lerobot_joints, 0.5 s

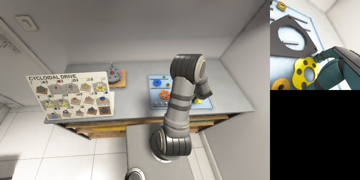R joints 5 38 -47 125 128 17 -103, 339 -327 20, 0 0 -100, 53 -85 0, 81, tips 12 -8 104, 20 86 105, 6 87 105. Torso joints 530. Base. Head -6 57. Camera 10 151 690, 55 -6 -83, -10 -99 0
{"j1.pos": 4.9, "j2.pos": 38.0, "j3.pos": -46.8, "j4.pos": 125.4, "j5.pos": 128.0, "j6.pos": 17.3, "j7.pos": -102.5, "grip.pos": 100, "thumb_x.pos": 12.4, "thumb_y.pos": -7.6, "thumb_z.pos": 103.9, "index_x.pos": 19.9, "index_y.pos": 86.5, "index_z.pos": 105.2, "middle_x.pos": 5.5, "middle_y.pos": 86.5, "middle_z.pos": 104.8, "t1.pos": 530.0, "forward.pos": 0.0, "left.pos": 0.0, "turn_left.pos": 0.0, "pan.pos": -5.9, "tilt.pos": 56.6}

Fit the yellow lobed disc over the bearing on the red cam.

{"j1.pos": 4.3, "j2.pos": 39.9, "j3.pos": -47.3, "j4.pos": 125.3, "j5.pos": 129.9, "j6.pos": 18.6, "j7.pos": -103.1, "grip.pos": 100, "thumb_x.pos": 12.5, "thumb_y.pos": -7.7, "thumb_z.pos": 103.9, "index_x.pos": 19.9, "index_y.pos": 86.6, "index_z.pos": 104.7, "middle_x.pos": 5.5, "middle_y.pos": 86.5, "middle_z.pos": 105.7, "t1.pos": 530.0, "forward.pos": 0.1, "left.pos": -0.1, "turn_left.pos": 0.0, "pan.pos": -5.9, "tilt.pos": 56.6}
